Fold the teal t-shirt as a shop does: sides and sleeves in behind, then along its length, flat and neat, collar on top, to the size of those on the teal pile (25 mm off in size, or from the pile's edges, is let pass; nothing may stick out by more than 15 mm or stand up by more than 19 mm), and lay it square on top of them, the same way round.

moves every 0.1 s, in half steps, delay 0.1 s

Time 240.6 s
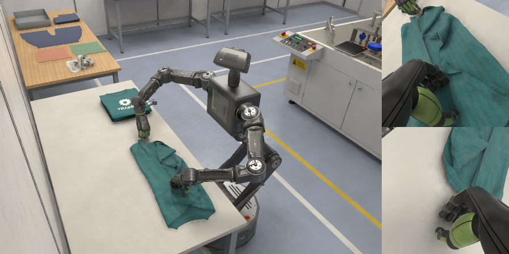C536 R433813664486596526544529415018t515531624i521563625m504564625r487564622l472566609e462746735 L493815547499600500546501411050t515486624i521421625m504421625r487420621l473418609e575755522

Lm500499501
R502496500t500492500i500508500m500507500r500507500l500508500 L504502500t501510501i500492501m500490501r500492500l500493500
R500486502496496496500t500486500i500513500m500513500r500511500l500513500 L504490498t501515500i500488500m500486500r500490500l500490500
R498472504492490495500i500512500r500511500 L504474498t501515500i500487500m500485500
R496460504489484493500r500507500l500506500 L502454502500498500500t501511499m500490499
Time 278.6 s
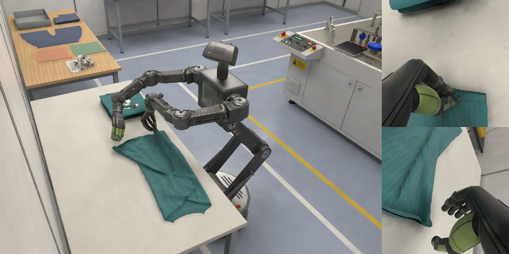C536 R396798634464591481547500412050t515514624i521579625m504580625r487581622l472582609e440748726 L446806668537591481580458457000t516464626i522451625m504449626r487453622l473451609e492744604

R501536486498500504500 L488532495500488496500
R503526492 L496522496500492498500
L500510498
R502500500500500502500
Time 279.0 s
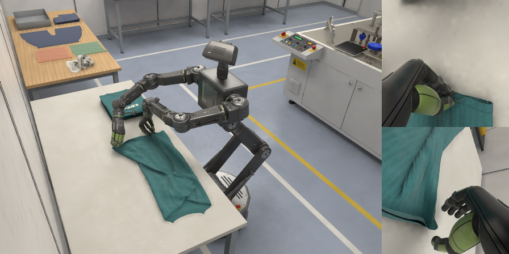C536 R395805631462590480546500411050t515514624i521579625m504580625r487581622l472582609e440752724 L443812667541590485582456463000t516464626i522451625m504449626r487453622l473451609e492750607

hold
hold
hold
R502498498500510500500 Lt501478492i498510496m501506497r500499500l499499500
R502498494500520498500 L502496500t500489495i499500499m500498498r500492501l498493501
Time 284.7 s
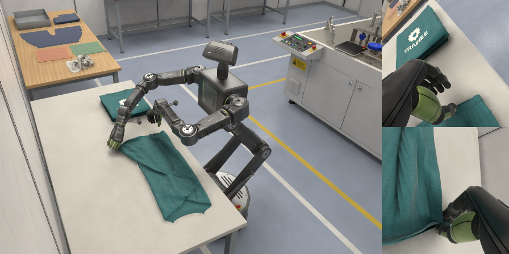C536 R393814629460591495511500401000t515535626i522551626m504550627r487547622l472550609e440750721 L452798672500600500547500412028t515475624i521432625m504431625r487431622l473430609e501754585

Rt503525491i498487495m500492496
Rt503528489i498486494m501491496
hold
hold
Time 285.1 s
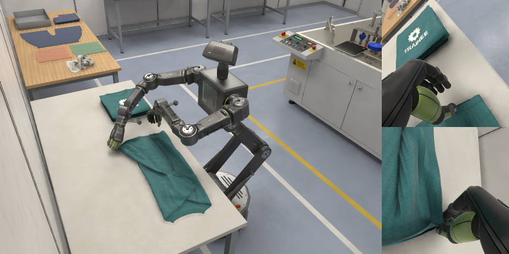C536 R393814629460591495511500401000t514536625i521550625m504550626r487547622l472549609e440750721 L452798672500600500547500412028t515475624i521432625m504431625r487431622l473430609e501754585

hold
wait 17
R504488500500498502500
R506476502
R510466503500496500500
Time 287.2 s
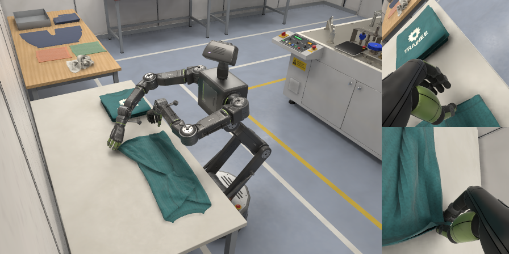C536 R393814629460591495512500401000t514536625i520550626m505550626r487547622l472549609e440750721 L452798672500600500547500412028t515475624i521432625m504431625r487431622l473430609e501754585

R514458505500492500500
R519456509500488502500
R521460512500482502500
R523464518500478500500
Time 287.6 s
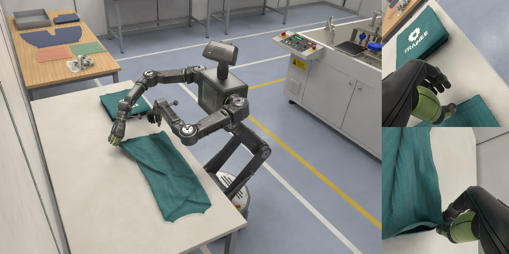C536 R396806630459591493517500402000t514536625i520550626m505550626r487547622l472549609e439746725 L452798672500600500547500412028t515475624i521432625m504431625r487431622l473430609e501754585

R524466520500478500500
R521474518502482500500
R517482513502488500500
R511492507500494500500
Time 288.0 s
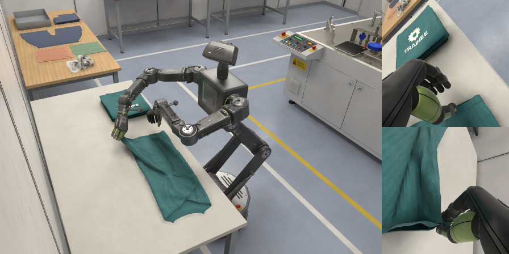C536 R400799634461591487533500405000t514536625i520550626m505550626r487547622l472549609e440745731 L452798672500600500547500412028t515475624i521432625m504431625r487431622l473430609e501754585

R504496502
hold
hold
hold
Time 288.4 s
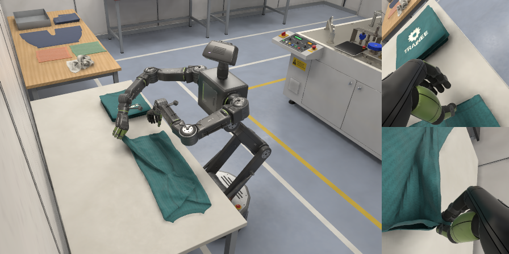C536 R401798635461591485535500406000t514536625i520550626m505550626r487547622l472549609e440745732 L452798672500600500547500412028t515475624i521432625m504431625r487431622l473430609e501754585

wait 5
R506494504500494498500
R511490507502488498500
R515490513502482498500
R519488517502478498500
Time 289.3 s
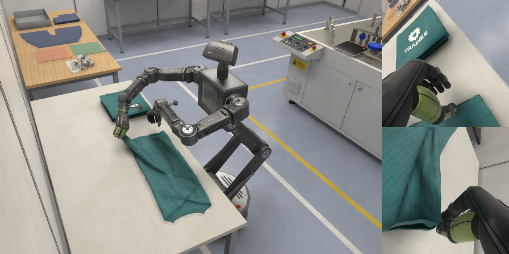C536 R402798636463591484539500408000t514536625i520550626m505550626r487547622l472549609e440745732 L452798672500600500547500412028t515475624i521432625m504431625r487431622l473430609e501754585

R522490520502476496500
R522494520502476496500
R522496520502476496500
R521498518504476498500
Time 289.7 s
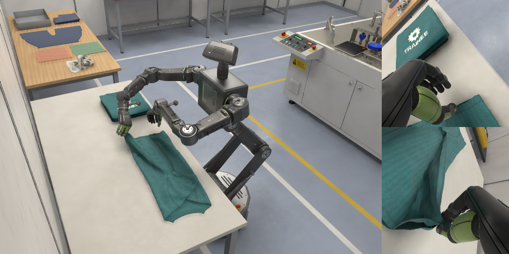C536 R406796640468592479555500416000t514537625i520550626m505550626r487547622l472549609e440746735 L452798672500600500547500412028t515475624i521432625m504431625r487431622l473430609e501754585

R521502518504476498500
R524506520502474498500
R524510522500476500500
R524512522502476500500
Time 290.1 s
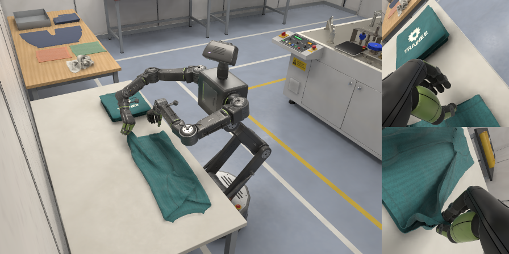C536 R410797644474593475570500428000t514537625i520550626m505550626r487547622l472549609e441747736 L452798672500600500547500412028t515475624i521432625m504431625r487431622l473430609e501754585

R524514520502474498500
R521516518502474498500
R521518518502476500500
R521520516502476500500
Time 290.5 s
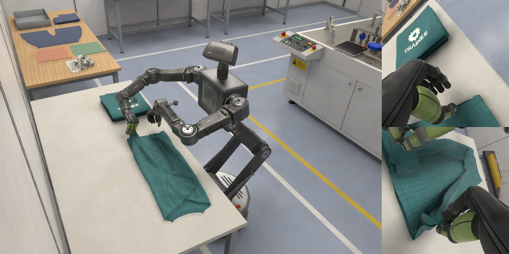C536 R415801649480594471582500443000t515537625i520550626m505550626r487547622l472549609e442749737 L452798672500600500547500412028t515475624i521432625m504431625r487431622l473430609e501754585

R521522516500476500500
R519524515500476500500
R515522511502480500500
R510514505502486500500
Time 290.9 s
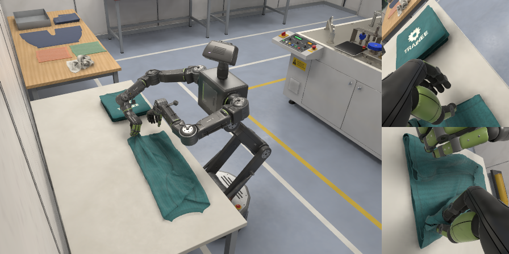C536 R419806653486594468591500459000t515537625i520550626m505550626r487547622l472549609e442752737 L452798672500600500547500412028t515475624i521432625m504431625r487431622l473430609e501754585

R506506502
R504500500500498500500
R502498500
R502498500
